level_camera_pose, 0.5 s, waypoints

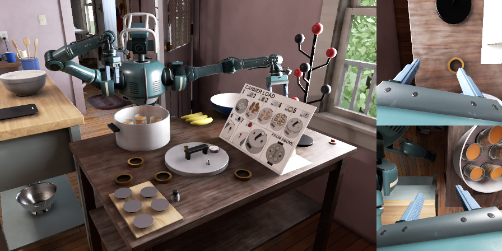R -389 364 1479, -1 100 0, 71 1 -71, 72. L 499 486 1551, 10 94 -32, -95 0 -30, 84. Base. Camera 638, 0 39 92, 100 0 0
R403591620499600500571501429072 L625621638510594468405500470084 B500500500

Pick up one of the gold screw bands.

L606646630500600501401500514084
